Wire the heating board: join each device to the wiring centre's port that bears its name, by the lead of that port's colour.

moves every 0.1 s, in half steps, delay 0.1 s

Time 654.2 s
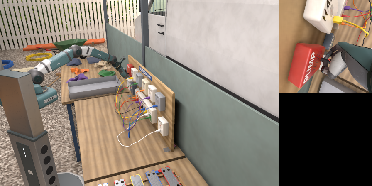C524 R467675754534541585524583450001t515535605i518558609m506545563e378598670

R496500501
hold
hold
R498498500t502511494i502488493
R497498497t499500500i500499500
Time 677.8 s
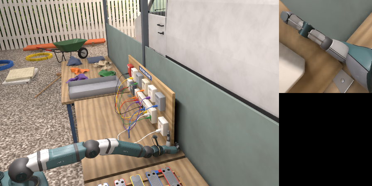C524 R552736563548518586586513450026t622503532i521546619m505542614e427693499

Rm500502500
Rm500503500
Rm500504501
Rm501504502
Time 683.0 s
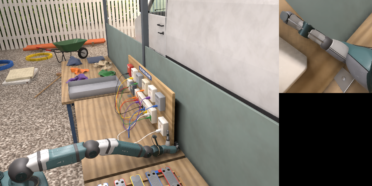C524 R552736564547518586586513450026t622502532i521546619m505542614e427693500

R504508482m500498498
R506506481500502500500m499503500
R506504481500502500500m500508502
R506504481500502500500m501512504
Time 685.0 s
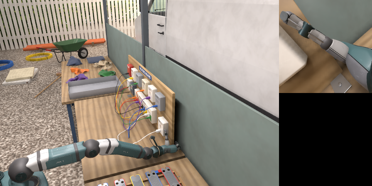C524 R551734563548521585588494452027t622502532i521546619m505543614e427692499

hold
hold
hold
Rm500503504
R500500500
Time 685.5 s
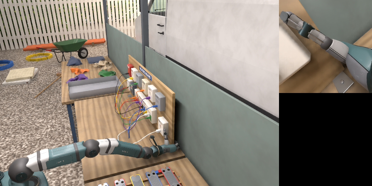C524 R551734564548521585588495452027t622502532i521546619m505544615e427692500

hold
hold
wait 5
R499504504
R496510507
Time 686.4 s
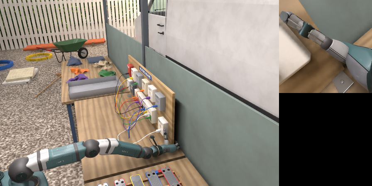C524 R551734564548521585588495452029t622502532i521546619m505546618e427692500

R497514505
R500512502
R500510500500500500500
R500510500
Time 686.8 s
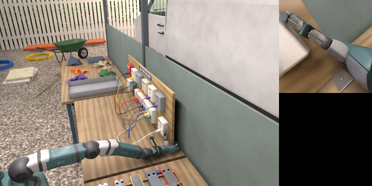C524 R551737565547521586588495453028t622502532i521546619m505546618e427694500

R500508498
R501508496
R502508492m500501500
R503508488500502502500
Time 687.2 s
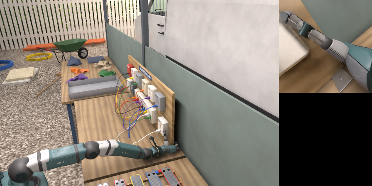C524 R551737564547521586588494453028t622502532i521546619m505546618e427695500

R506508483m500502501
R506508483500502500500
Rm499503502
Rm499504503
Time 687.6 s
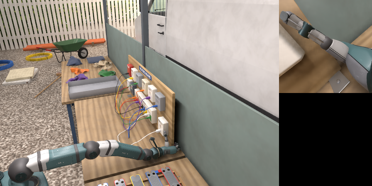C524 R552737562549520585587494452028t622502532i521546619m505546618e427694499

R500508498
Rm499504503
Rm500504503
hold
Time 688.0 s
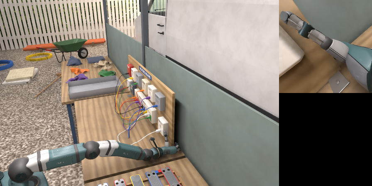C524 R552736561549520585587494451029t622502532i521546619m504546618e427694499

R500508498m501504503
R500500500m501503502
R502492502500500502500m501503501
R504488509505500507500m500501499
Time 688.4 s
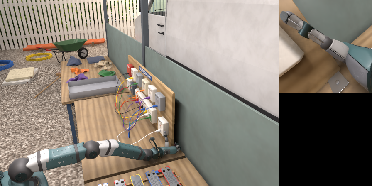C524 R552736561548521585587495451030t622502532i521546619m505549620e427693499

R509490514508500510500m500498498
R511498517507500508500m499497498
R509504514503500505500
R504506509
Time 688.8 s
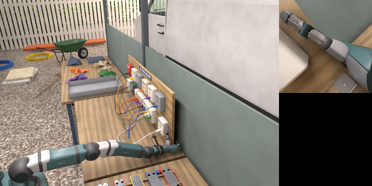C524 R553735564547520586587502451029t622502532i521546619m505547618e427697500

R502508502
R500512500
R500510498
R500508500
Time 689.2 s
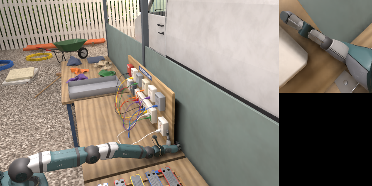C524 R554737565547520586587502452029t622502532i521546619m504546618e426702500

R500508500500500500500m501500501
hold
hold
R498504498m500501501
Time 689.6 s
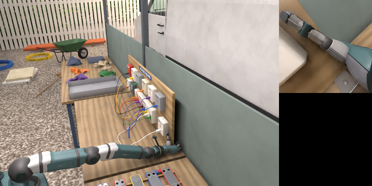C524 R554737565547520586587502452029t622502532i521546619m505546618e426704500

R499504496m499501501
R497504493m499501500
R498506491m499501500
R498506491m499500499
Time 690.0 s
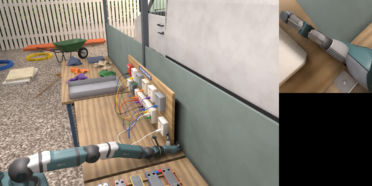C524 R553737564547520586587502451029t622502532i521546619m505547619e427701500

R498506489500502502500m499500498
R498506489m500499498
R498506491
Rm501501501
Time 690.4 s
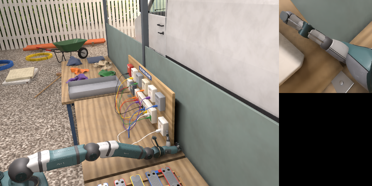C524 R553737562548520586587502451028t622502532i521546619m504545616e427697499

Rm501502502
Rm501502504
Rm501503504
R500502500m501502503
